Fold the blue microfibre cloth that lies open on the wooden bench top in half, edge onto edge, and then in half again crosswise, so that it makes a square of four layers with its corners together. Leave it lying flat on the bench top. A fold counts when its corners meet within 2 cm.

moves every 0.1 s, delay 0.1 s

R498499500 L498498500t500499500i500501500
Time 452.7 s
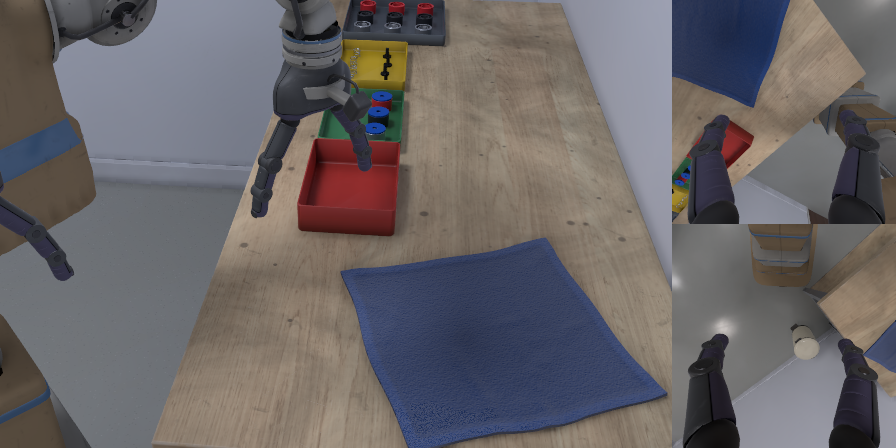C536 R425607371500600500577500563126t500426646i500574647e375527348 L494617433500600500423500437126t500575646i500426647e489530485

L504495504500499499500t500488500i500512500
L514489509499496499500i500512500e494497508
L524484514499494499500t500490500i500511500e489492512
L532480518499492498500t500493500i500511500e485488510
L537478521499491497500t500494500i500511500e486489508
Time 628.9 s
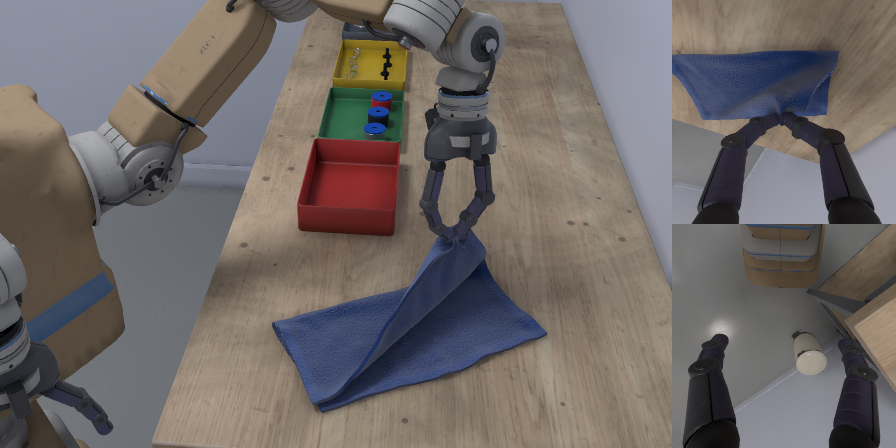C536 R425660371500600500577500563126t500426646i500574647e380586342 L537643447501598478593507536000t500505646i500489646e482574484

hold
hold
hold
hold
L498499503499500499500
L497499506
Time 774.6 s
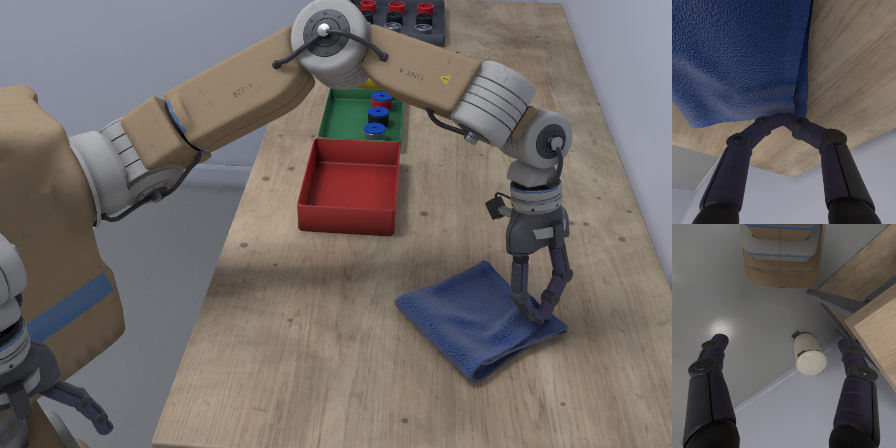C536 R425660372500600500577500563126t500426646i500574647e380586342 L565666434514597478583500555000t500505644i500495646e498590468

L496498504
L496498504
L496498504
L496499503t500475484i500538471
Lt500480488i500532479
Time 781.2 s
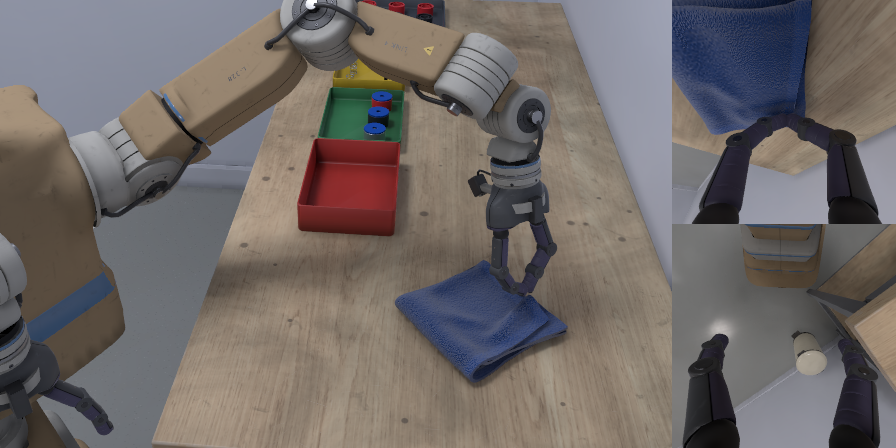C536 R425660371500600500577500563126t500426646i500574647e380586342 L560662441514597478584500554000t500509641i500499642e495587477

L498501499t500489494i500518489
L498502498t500495498i500509495
L499501498500499500500t500502501i500500501
L499501498t500506502i500495503
L498501499t500496499i500507497
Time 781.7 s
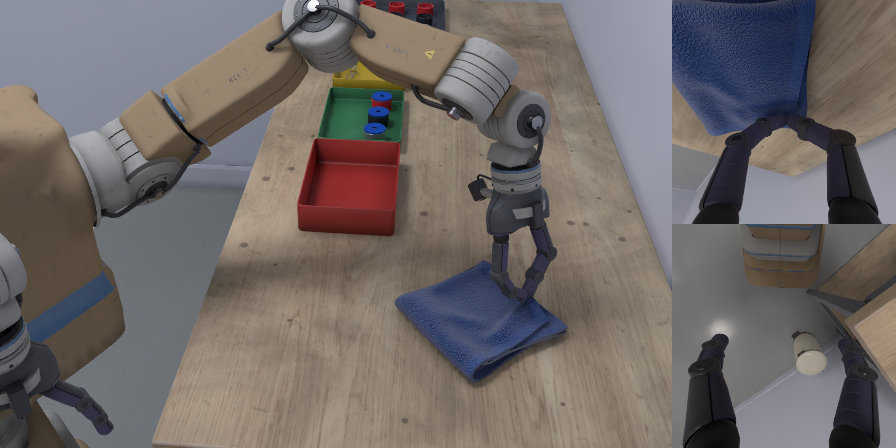C536 R425660371500600500577500563126t500426646i500574647e380586342 L560664440514597478584500555000t500511642i500497644e495588477

L498502499t500482491i500525483
L498501499t500472483i500536470
L498501498t500474484i500535471
Lt500474485i500535472
Li500536472
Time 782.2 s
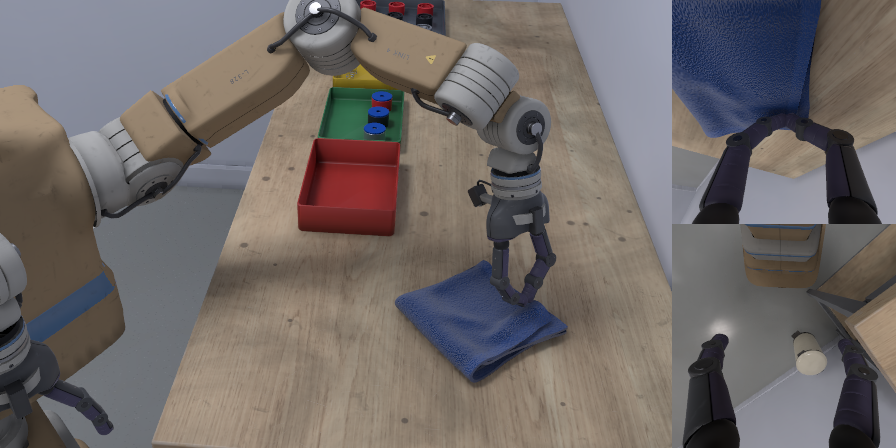C536 R425660372500600500577500563126t500426646i500574647e380586342 L560665439514597478583500555000t500508642i500498643e496589476

L498499500
Lt500474485i500538471
hold
Li500539470
L498496500500498500500t500475485i500538471
L498492500500494500500t500484492i500526483
L498489500500489499500t500497500i500505497
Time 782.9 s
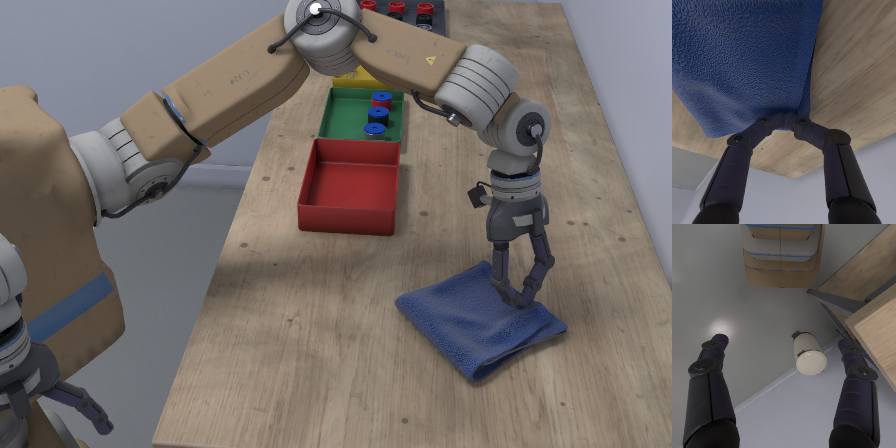C536 R425660371500600500577500563126t500426646i500574647e380586342 L560665439514597478583500556000t500506643i500497645e496589476

L498489500500485498500t500506503i500491502
L498490500499483498500
L498493500499482499500i500493501
L498495500500482499500
L499497499500481498500
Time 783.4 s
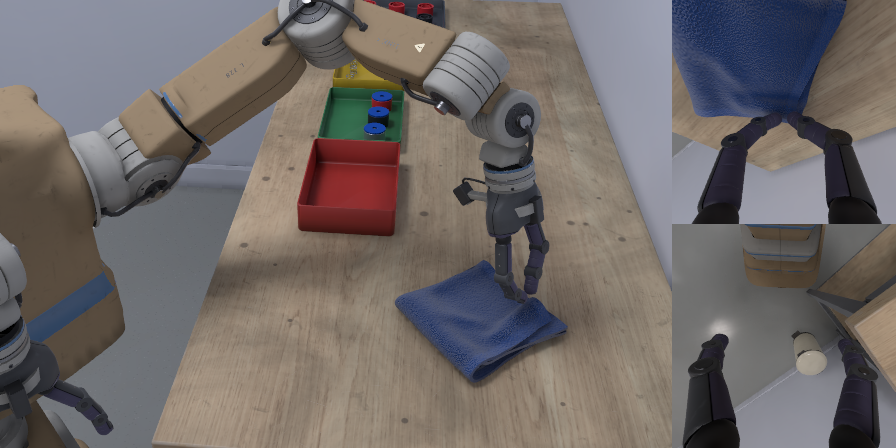C536 R425660372500600500577500563126t500426646i500574647e380586342 L560661439522596482565499576007t500512646i500489646e494587478

L500497499500481498500
L500497499499482498500
L501497499499482498500
L501498499500481498500
L501498498500481498500
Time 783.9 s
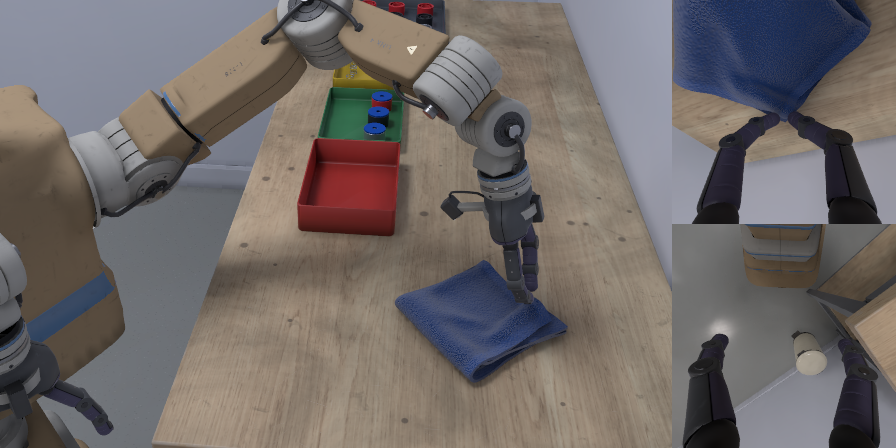C536 R425660371500600500577500563126t500426646i500574647e380586342 L561660439530595491535498594008t500513646i500488646e494587477

L501498498499482498500
L500498499499482499500
L500497498500482498500
L500498498500481498500
L500498499499481498500
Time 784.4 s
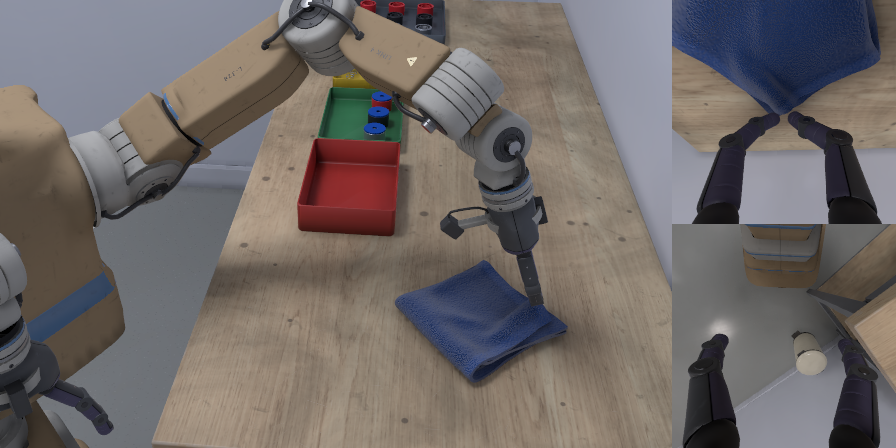C536 R425660372500600500577500563126t500426646i500574647e380586342 L563660438534594502501498600008t500513646i500488646e495586470

L500498500499481498500
L500499499500482498500
L499500499500483499500
L498503500500486499500
L498506501500490499500
